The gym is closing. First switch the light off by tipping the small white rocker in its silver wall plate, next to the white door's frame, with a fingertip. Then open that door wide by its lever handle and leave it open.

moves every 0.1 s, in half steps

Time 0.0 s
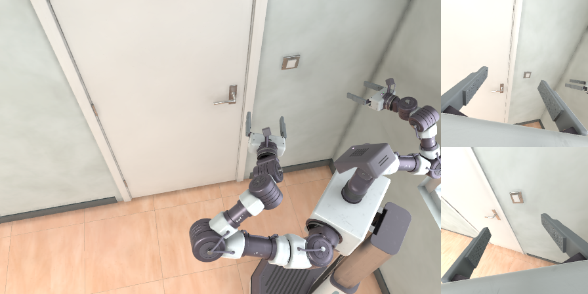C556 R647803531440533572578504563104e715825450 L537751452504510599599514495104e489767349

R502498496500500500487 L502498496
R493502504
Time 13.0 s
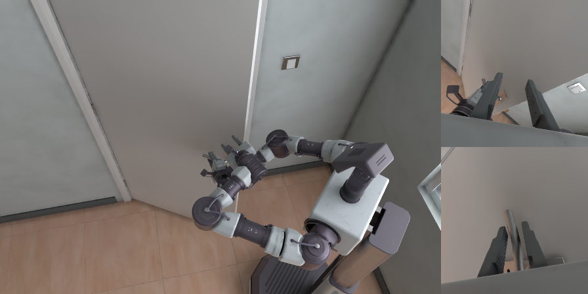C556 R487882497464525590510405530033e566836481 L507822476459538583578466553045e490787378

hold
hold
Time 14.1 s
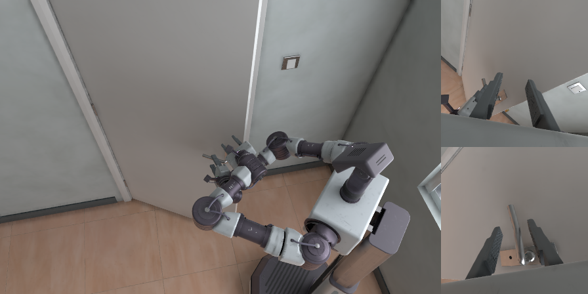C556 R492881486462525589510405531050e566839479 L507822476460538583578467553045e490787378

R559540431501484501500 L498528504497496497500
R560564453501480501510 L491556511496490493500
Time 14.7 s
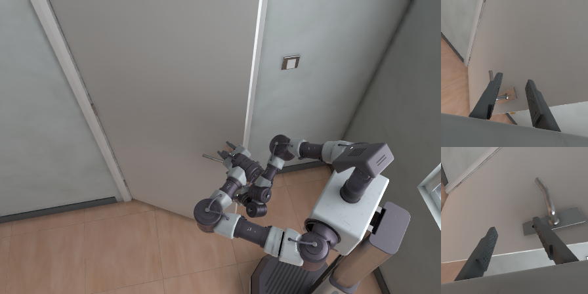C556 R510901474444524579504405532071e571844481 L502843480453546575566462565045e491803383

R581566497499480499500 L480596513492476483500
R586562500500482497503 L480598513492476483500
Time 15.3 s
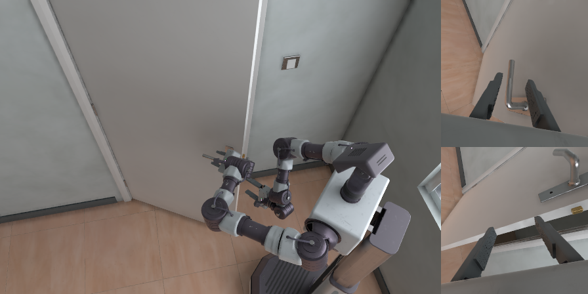C556 R535919475430524567498405532078e576848482 L493874486446561558539458582045e498817391

R518510502 L465562529495486488500
R504500499500500500503 L470540527498492491489
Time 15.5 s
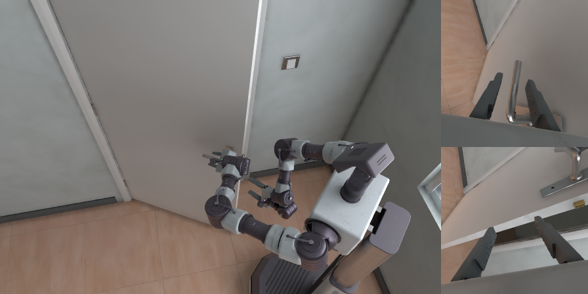C556 R537920475429524566497405532078e577849482 L490880489445564554534458584045e501819394

L476528521
L487514512
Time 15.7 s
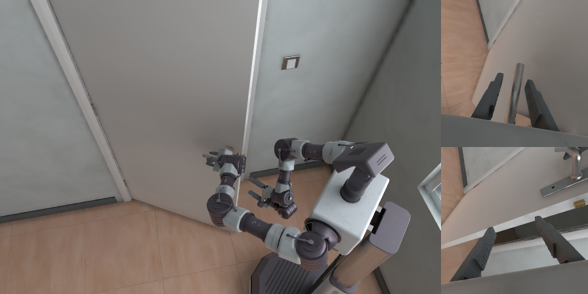C556 R537920475429524566497405532081e577849482 L486885492446566552530458586039e502820396

L496504504
hold
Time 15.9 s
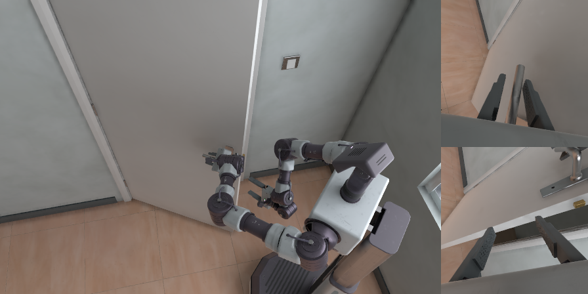C556 R537920475429524566497405532081e577849482 L485886493446566552531458585034e503820397

hold
L500496497500500500466
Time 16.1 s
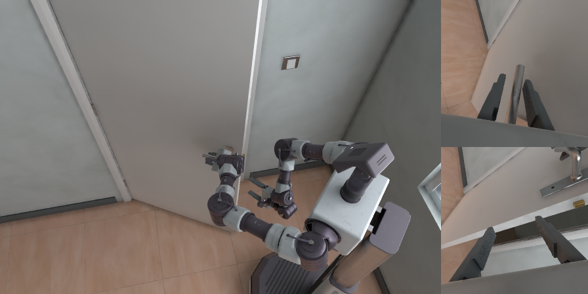C556 R537920475429524566497405532081e577849482 L485886493446566552531458585034e503820397

hold
hold
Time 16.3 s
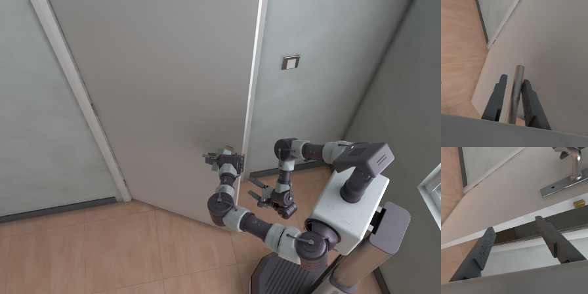C556 R537920475429525567497405532081e577849482 L485886493446566552531458585028e503820397

hold
hold
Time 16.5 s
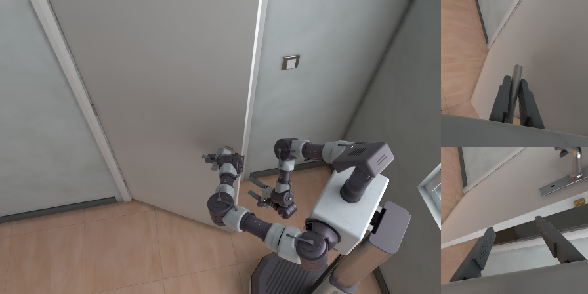C556 R537920475429525567497405532081e577849482 L485886493446566552531458585017e502820397

hold
hold
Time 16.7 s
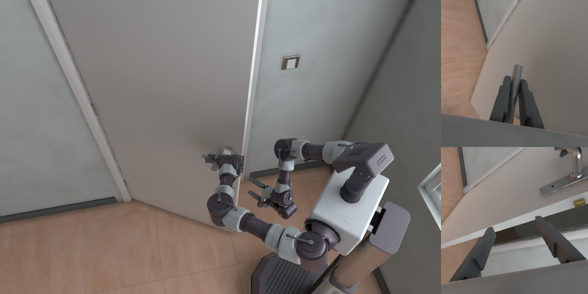C556 R537920475429524567497405532081e577849482 L485886493446566553532458585016e502820397

hold
hold
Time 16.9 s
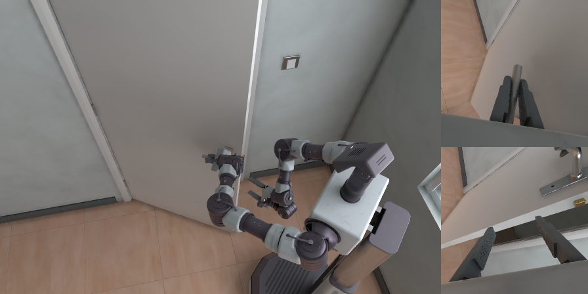C556 R537920475429525567497405532081e577849482 L485886493446565553532458585016e502820396

hold
L498500483499498499500
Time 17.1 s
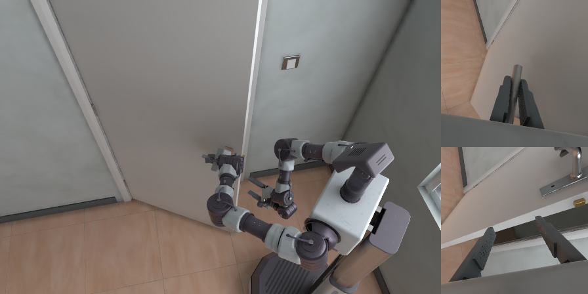C556 R537920475429525567497405532081e577849482 L485886493446565553533458584016e502820396

L490500466499502499500
L480500445499504499500
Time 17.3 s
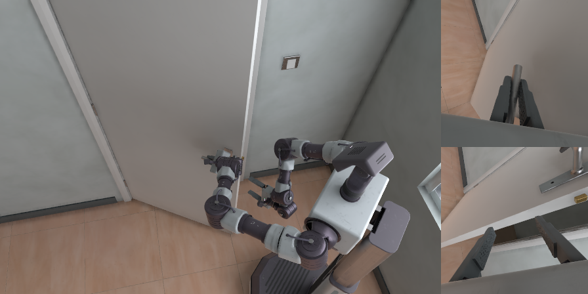C556 R537920476429525566497405532081e577849482 L484886490448565555535457583016e500819393

R502498496501500499500 L471500429499508499500
L458500412499510499500e456478416
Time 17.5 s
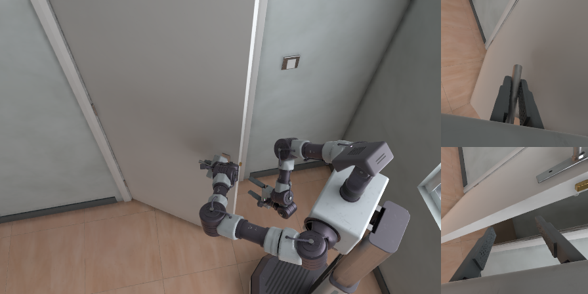C556 R537920475430525567497405532081e577849482 L480886483451565558539457581016e496818385

L448500401499512501500
L443500398499512501500
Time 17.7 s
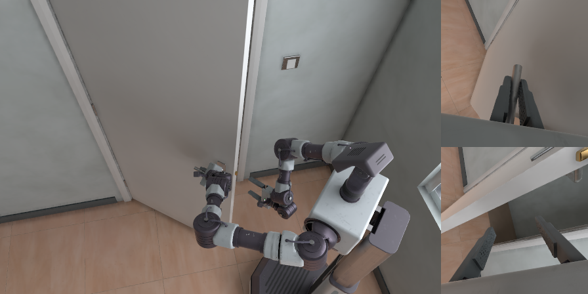C556 R537920475430525567497405532081e577849482 L476886476454565560544457579016e490815374

L440500401499512501500
L435500405500512500500
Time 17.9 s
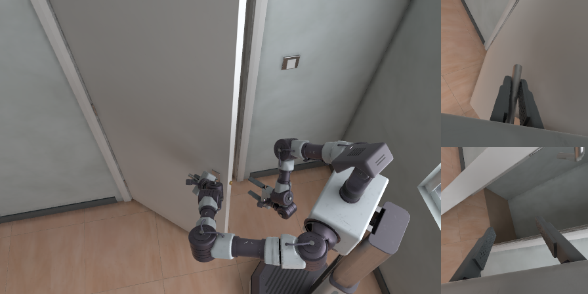C556 R537920475430525567497405532081e577849482 L470886466458564564549457576016e487813362

R501498499 L432500407500512503500
L429500410500512503500e496486418
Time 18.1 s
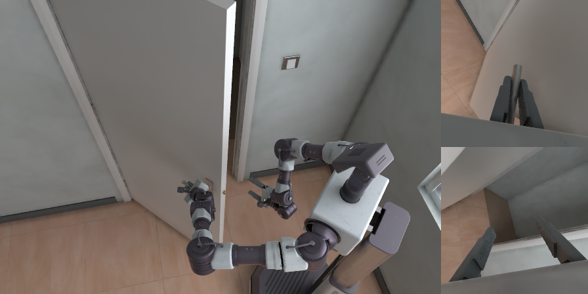C556 R537920475430525567497405532081e577849482 L461886455463564568556457571016e486811351

L426500413500510503500e499484428
L423500416503510503500
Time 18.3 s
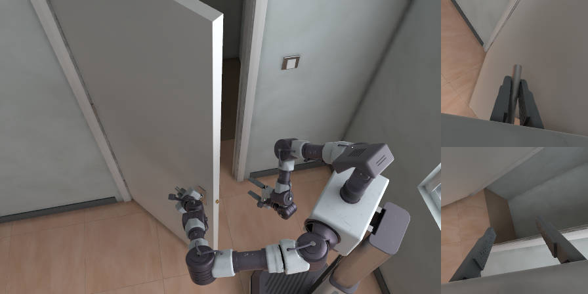C556 R537920475430525567497405532081e577849482 L455886449466563570560457568016e486809343

L419500417503510503500
L415500421501510504500
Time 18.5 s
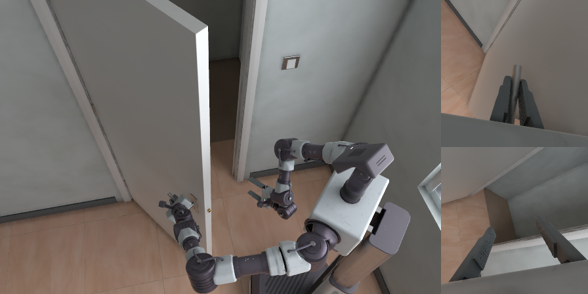C556 R537920475430525567497405532081e577849483 L447886441470562573564457563016e487809336

L412500423501510504500
R503498500 L410500428501510504500
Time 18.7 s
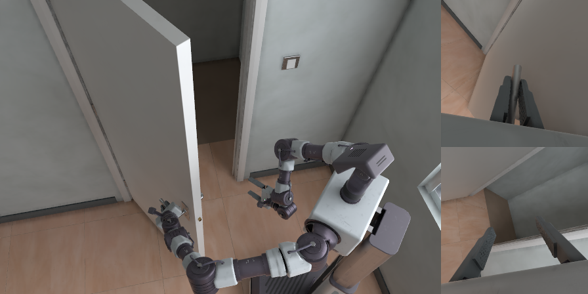C556 R537920475430525567497405532081e577849483 L439886434474561575569457558016e487809333

L410500433503510503500
L419500444503508503500
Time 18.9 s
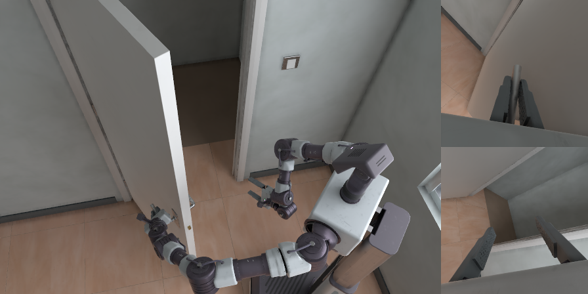C556 R537920475430525567497405532081e577849483 L427885425480559578574457552016e487810334

L433500456500504503500
L452500468500502503500
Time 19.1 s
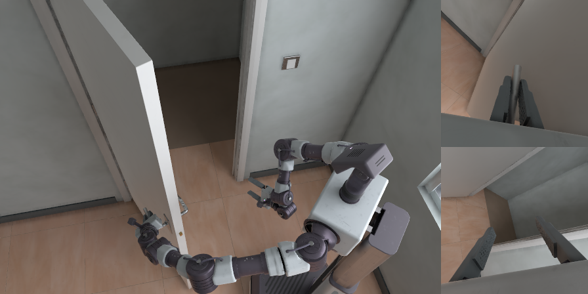C556 R537920475430525567497405532081e577849483 L420885421482558579576457548016e487812337

L466500477499500501500
L482500486
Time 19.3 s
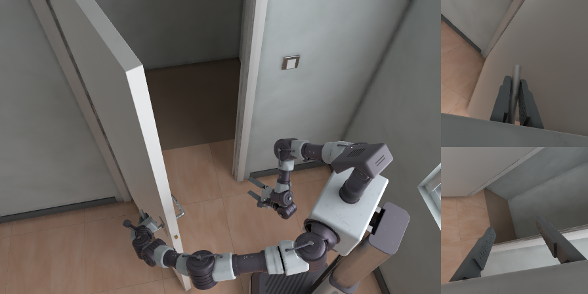C556 R537920475430525567497405532081e577849483 L417885419483558580578458547016e487814340

hold
hold
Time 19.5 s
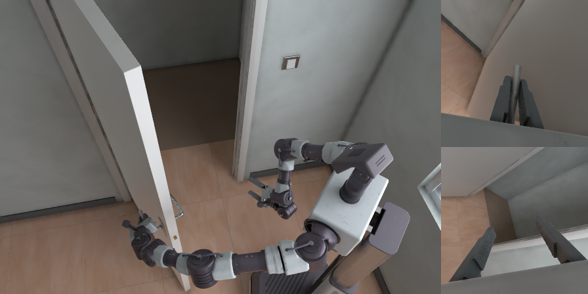C556 R537920475430525567497405532081e577849483 L417885419483558580578458547016e487815342

L503500497499494499520
hold
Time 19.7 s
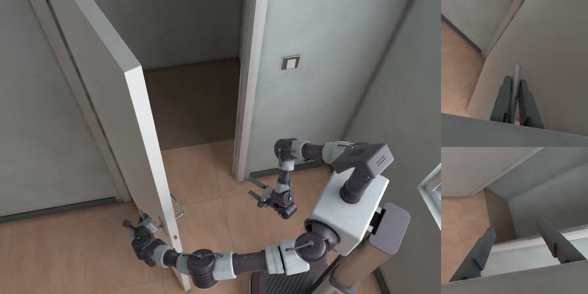C556 R537920475430525567497405532081e577849483 L417886419483558580577458547018e487815342

hold
L501496501500496500500
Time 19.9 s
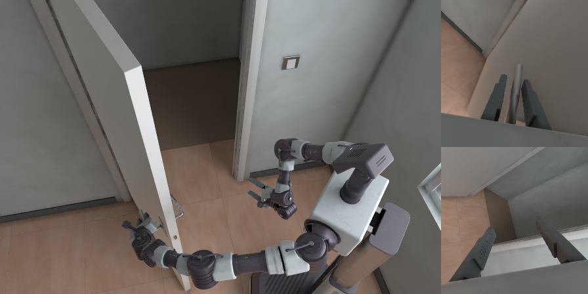C556 R537920475430525567497405532081e577849483 L417886419482558579576457548033e487815341

L501496501
hold
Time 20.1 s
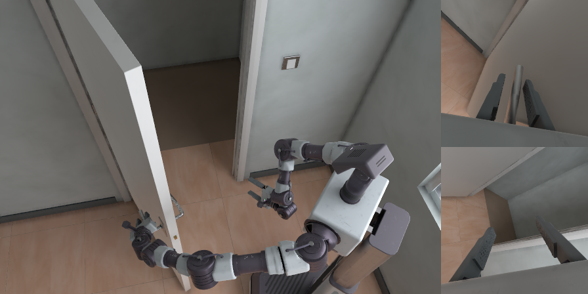C556 R537920475430525567497405532081e577849483 L416886419482558579576457549036e487815341

L506494497500500500506
L509484483
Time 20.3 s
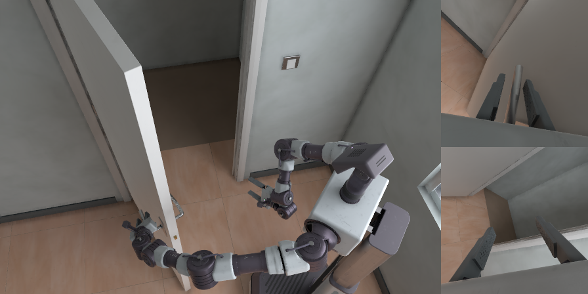C556 R537920475430525567497405532081e577849483 L417885418482558579576457549038e487814341

L515472462499498501510
L521460437497498503500
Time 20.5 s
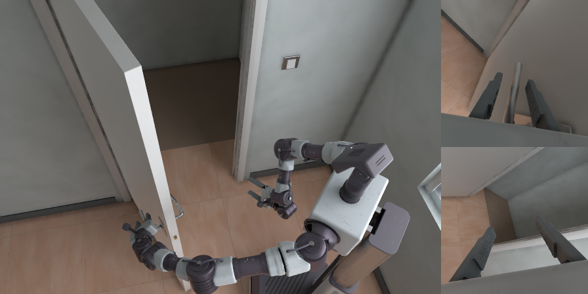C556 R537920475430525567497405532081e577849483 L417883415481558579576458549046e487811335

L532458419498498504492
L545474410497498506500e523456406
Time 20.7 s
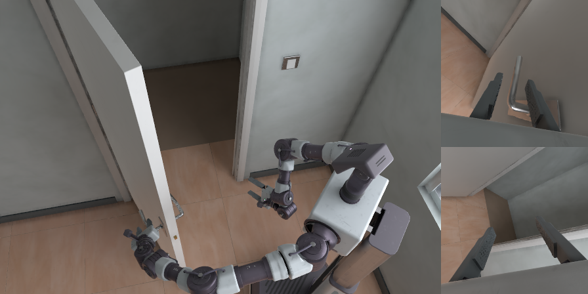C556 R537920475430525567497405531081e577849483 L421878404479559578576460551041e489807325

L557496411493496507487e533466405
L564514418493496507500e534486415
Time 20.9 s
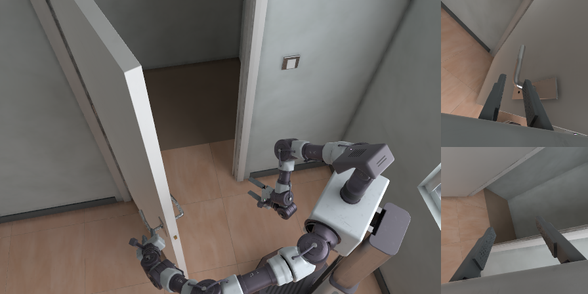C556 R537920475430525567497405531081e577849482 L427879395476560576576464553032e492802314

L569530424493496507490e539500421
L573534434492496510500e540500431
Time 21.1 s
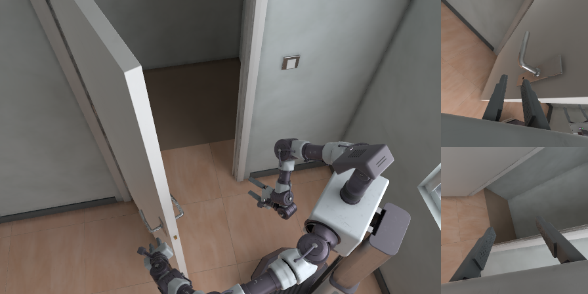C556 R537920475430525567497405532081e577849483 L434882387473562574576467556023e497802305

L580536449491496511488
L592532473491494511500
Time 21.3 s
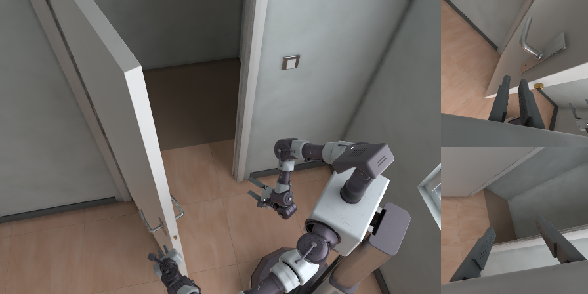C556 R537920475430525567497405531081e577849482 L443887382469563571576472558015e502802298

L598526503490492509491
L595514533490494509500
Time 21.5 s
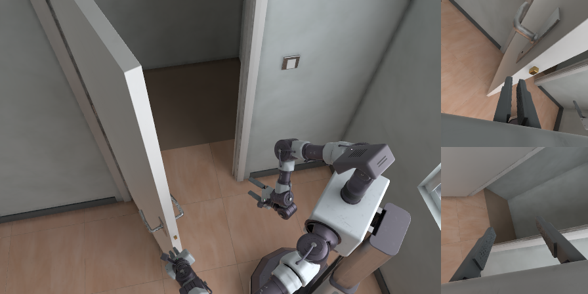C556 R537920475430525567497405531081e577849482 L453889383464565568576477562008e505802294

L588506555491494511496
L574500570491494511500
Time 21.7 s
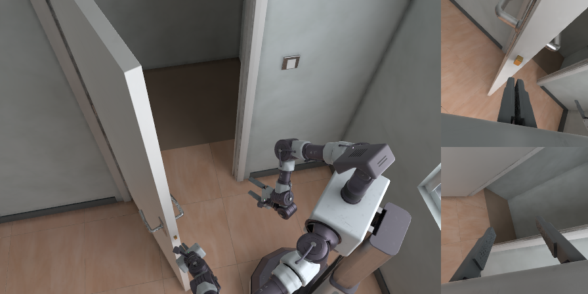C556 R537920475430525567497405532081e577849482 L462889390460565565575482564003e505803294

L564498580490494509495e460514558
L547496590490494509500e449516581
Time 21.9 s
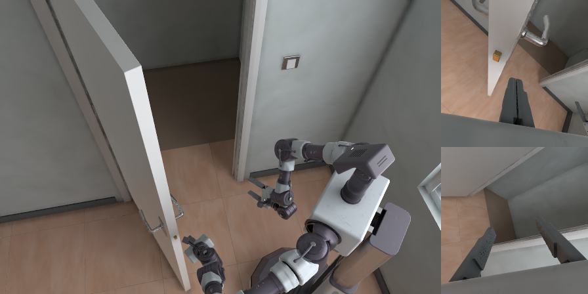C556 R537920475430525567497405532081e577849482 L466889396458566562574486565000e501805299

L529496598491494511500e444514599
L506494602492494510500
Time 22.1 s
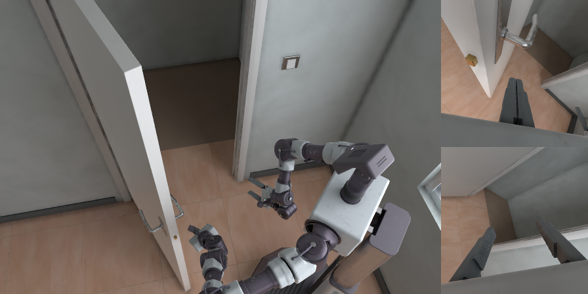C556 R537920475430525567497405532081e577849483 L469889406454566559573491567000e495806309

L489494601492494510500
L474492602494494508500
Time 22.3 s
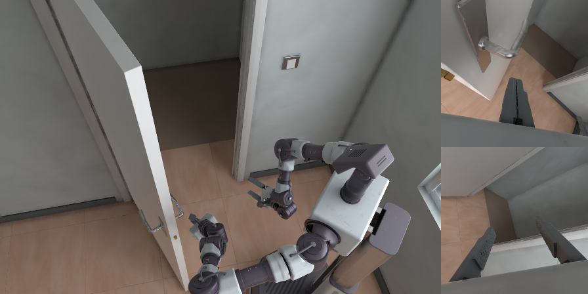C556 R537920475430525567497405532081e577849483 L467889420450566556572496569000e490807321

L467492597495496507500
L471490578496496504500
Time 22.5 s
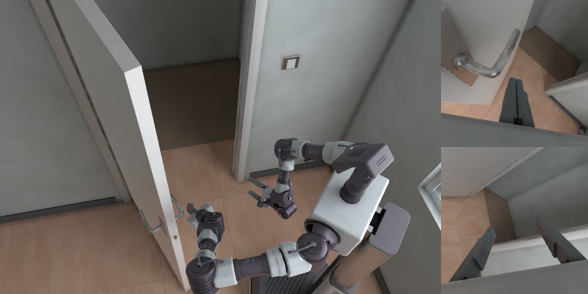C556 R537920475430525567497405532081e577849483 L463888430448566554571499570000e487807333

L480492556497498503500
L492494526e497496538
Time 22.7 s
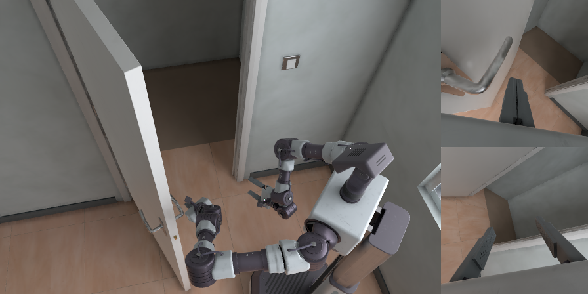C556 R537920475430525567497405532081e577849483 L461888435447566553571500571000e486807340

Le499496517
L501498499
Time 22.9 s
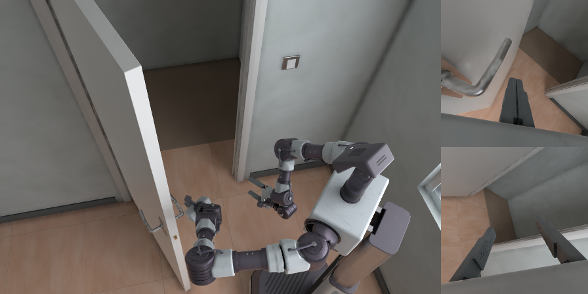C556 R537920475430525567497405532081e577849483 L461888435447566553571500571000e486806342

hold
hold
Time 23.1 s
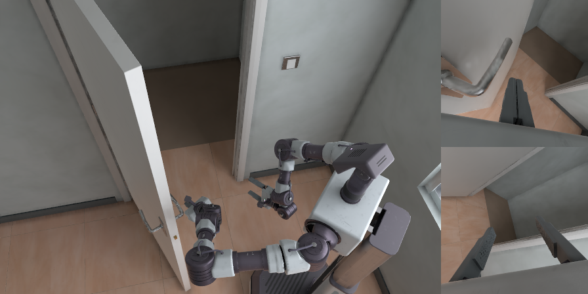C556 R537920475430525567497405532081e577849483 L461888435447566553571500571000e486806342

hold
hold
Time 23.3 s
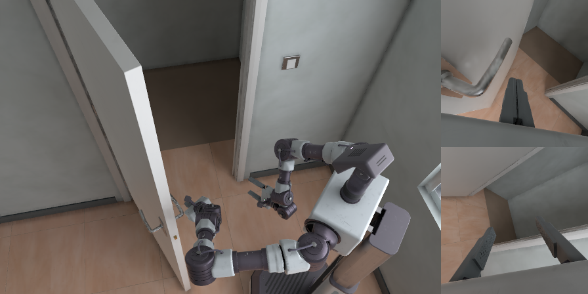C556 R537920475430525567497405532081e577849483 L461888435447566553571500571000e486806342

L506496500
hold
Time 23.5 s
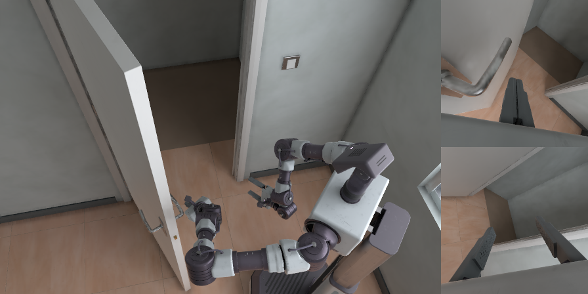C556 R537920475430525567497405532081e577849483 L462888435447566553571500571000e486806342

hold
hold
L491498490500502500500
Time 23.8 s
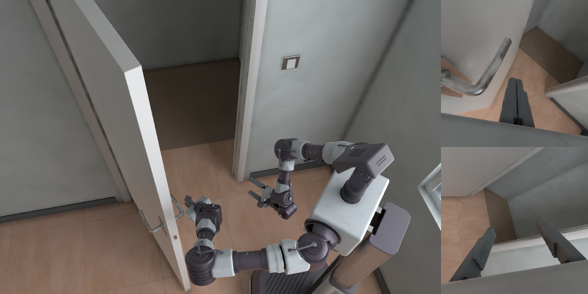C556 R537920475430525567497405532081e577849483 L462887435447566553571500571000e486806342

L481498479500504500500
L476498473499506501500
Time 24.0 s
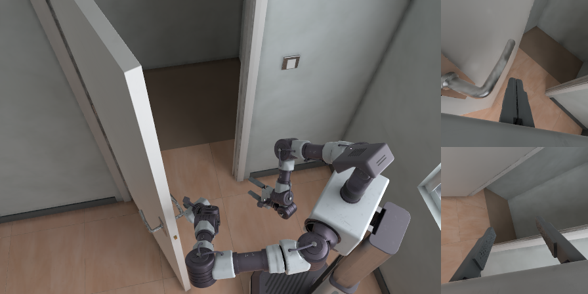C556 R537920475430525567497405532081e577849483 L459888433448566554571500570000e486806339

L474498472500506500500
L469498469500508500500
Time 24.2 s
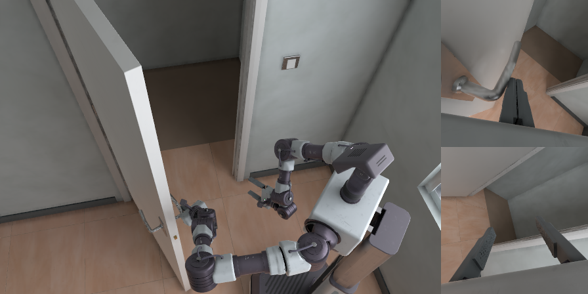C556 R537920475430525567497405532081e577849483 L457887431449566555573500568000e486805336

L459498461497508500500
L447498453497508500500
